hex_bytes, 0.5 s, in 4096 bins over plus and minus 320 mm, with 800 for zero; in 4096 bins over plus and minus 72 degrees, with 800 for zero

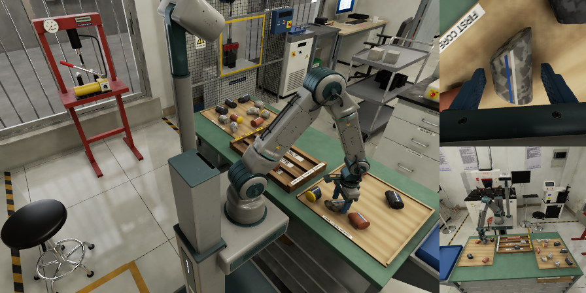R 489 841 708, -1 100 0, -8 0 100, 68. Base. Camera 886, -1 60 80, 100 1 0

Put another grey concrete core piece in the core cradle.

7FE802809800800800B56800800800
